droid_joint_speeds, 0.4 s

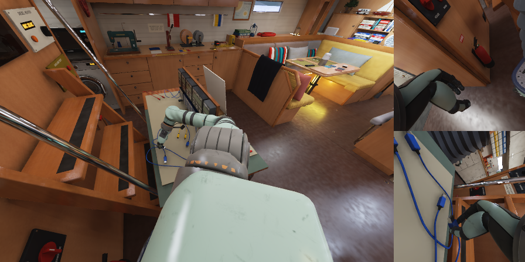R joints -8 58 6 83 127 -87 -90, 331 -485 889, 35 -1 -94, 4 100 0, 1, tips 15 30 105, 13 49 106, 6 37 52. L joints -27 32 -26 73 12 2 13, 134 341 610, 0 0 -100, -98 17 0, 22, tips 12 -22 104, 18 -57 105, 4 -57 105. Torso joints 352. Base. Head -75 44. Camera 28 -80 1485, 16 -69 -71, -97 -26 3

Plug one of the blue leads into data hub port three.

[0.12, 0.16, -0.08, -0.64, 0.57, -0.93, -0.71, 1.00, 0.000, 0.000, 0.000, 0.000, 0.000, 0.000, 0.000, 0.000, 0.000, 0.00, 0.00, 0.00, 0.00, 0.00, 0.00, 0.00, 0.72, 0.000, 0.000, 0.000, 0.000, 0.000, 0.000, 0.000, 0.000, 0.000, 0.000, 0.000, 0.000, 0.000, 0.00, 0.00]
